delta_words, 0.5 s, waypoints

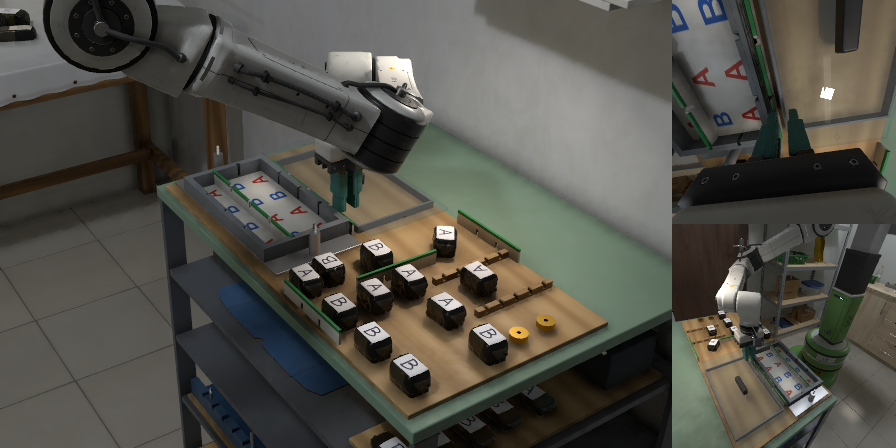R 24 816 1426, 0 100 0, 83 0 56, 16. Base. Camera 871, 0 52 86, 100 -1 0

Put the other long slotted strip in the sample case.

R right 2 down 10 near 2 tipaway 0 B500501500
